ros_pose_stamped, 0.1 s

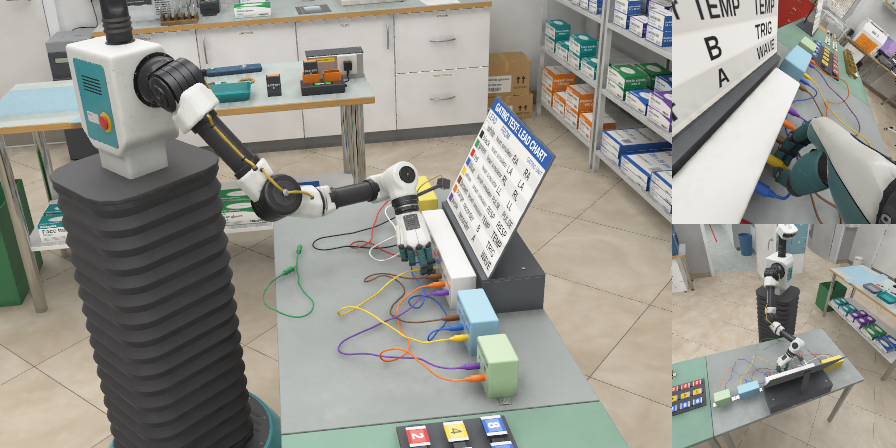R 351 -605 37, 9 -8 -99, -64 -77 0, 5, tips 15 37 124, 23 58 125, 8 56 125, -10 40 62, -21 39 56. Base. Camera -921 -1642 969, 62 65 -44, 70 -71 -6
pose: {position: {x: 0.3512, y: -0.6055, z: 0.0370}, orientation: {x: 0.938, y: -0.342, z: 0.055, w: 0.020}}
gripper: {position: 0.0054}
thumb: {thumb_x: 0.0149, thumb_y: 0.0366, thumb_z: 0.1239}
index: {index_x: 0.0228, index_y: 0.0582, index_z: 0.1254}
middle: {middle_x: 0.0075, middle_y: 0.0557, middle_z: 0.1248}
ring: {ring_x: -0.0097, ring_y: 0.0400, ring_z: 0.0623}
little: {little_x: -0.0208, little_y: 0.0392, little_z: 0.0564}
base: {forward: 0.0000, left: 0.0000, turn_left: 0.000}

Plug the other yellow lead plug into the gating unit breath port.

pose: {position: {x: 0.3522, y: -0.6065, z: 0.0372}, orientation: {x: 0.938, y: -0.342, z: 0.055, w: 0.020}}
gripper: {position: 0.0000}
thumb: {thumb_x: 0.0189, thumb_y: 0.0666, thumb_z: 0.1100}
index: {index_x: 0.0208, index_y: 0.0412, index_z: 0.1184}
middle: {middle_x: 0.0055, middle_y: 0.0428, middle_z: 0.1181}
ring: {ring_x: -0.0097, ring_y: 0.0400, ring_z: 0.0595}
little: {little_x: -0.0201, little_y: 0.0401, little_z: 0.0548}
base: {forward: 0.0001, left: 0.0002, turn_left: 0.000}
